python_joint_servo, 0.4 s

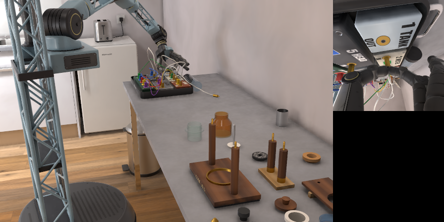R joints -46 71 -19 64 -15 76 64, 722 306 79, -6 -69 -72, 94 -29 20, 0, tips 0 -12 157, 30 108 170, 0 8 160, -30 107 170. Torso joints 576. Base. Camera -251 -1659 599, 41 85 -33, 90 -44 -3
arm.servo_j([-0.801, 1.246, -0.331, 1.123, -0.255, 1.327, 1.112])
arm.gripper.move(0.000)
arm.move_thumb(0.000, -0.012, 0.157)
arm.move_index(0.030, 0.108, 0.170)
arm.move_middle(0.000, 0.008, 0.160)
arm.move_ring(-0.030, 0.107, 0.170)
torso.move(0.576)
base.move(0.000, 0.000, 0.000)

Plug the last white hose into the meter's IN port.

arm.servo_j([-0.802, 1.246, -0.333, 1.121, -0.254, 1.330, 1.110])
arm.move_thumb(0.000, -0.008, 0.156)
arm.move_index(0.030, 0.109, 0.169)
arm.move_middle(0.000, 0.000, 0.158)
arm.move_ring(-0.030, 0.109, 0.169)
torso.move(0.575)
